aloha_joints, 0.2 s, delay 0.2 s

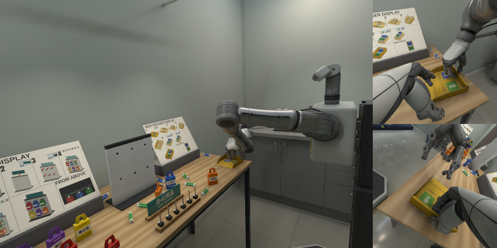R joints 68 44 -70 96 91 -62 -26, 642 -82 21, -1 -17 -98, 4 98 -17, 2, tips 18 44 132, 25 63 134, 6 62 133, -11 46 61. L joints 93 55 -118 130 14 -46 142, 559 42 81, -2 -42 -91, -100 4 0, 76, tips 12 -10 134, 26 -111 135, 7 -93 135, -11 -43 71. Torso joints 705. Base. Camera 5 1235 553, 62 -76 -17, -78 -62 -7
[1.630, 0.968, -2.065, 2.266, 0.246, -0.803, 2.475, 0.73, 0.012, -0.010, 0.134, 0.026, -0.111, 0.135, 0.007, -0.093, 0.135, -0.011, -0.043, 0.071, 1.195, 0.768, -1.214, 1.679, 1.584, -1.075, -0.462, 0.02, 0.018, 0.044, 0.132, 0.025, 0.063, 0.134, 0.006, 0.062, 0.133, -0.011, 0.046, 0.061, 0.705, 0.000, 0.000, 0.000]

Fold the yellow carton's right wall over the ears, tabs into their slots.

[1.617, 0.943, -2.060, 2.313, 0.230, -0.872, 2.502, 0.64, 0.013, -0.015, 0.134, 0.025, -0.112, 0.134, 0.007, -0.085, 0.135, -0.011, -0.043, 0.071, 1.129, 0.797, -1.156, 1.682, 1.634, -1.001, -0.548, 0.00, 0.015, 0.061, 0.125, 0.024, 0.051, 0.130, 0.006, 0.052, 0.129, -0.011, 0.046, 0.060, 0.705, 0.000, 0.000, 0.000]
